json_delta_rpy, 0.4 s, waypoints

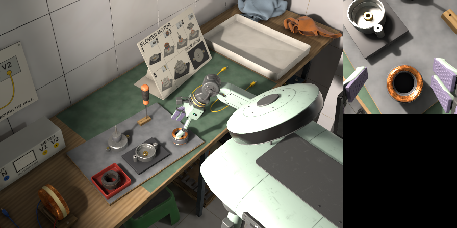R 608 -95 957, 30 41 -86, 81 -58 0, 90. Base. Camera -247 676 2148, 54 -47 -70, -65 -76 0

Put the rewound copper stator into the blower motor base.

{"arm": {"position": {"x": -0.2, "y": -15.6, "z": -6.0}, "rotation": {"roll": -0.3, "pitch": 0.4, "yaw": 0.0}}, "base": {"forward": 0.3, "left": 0.4, "turn_left": 0.0}}
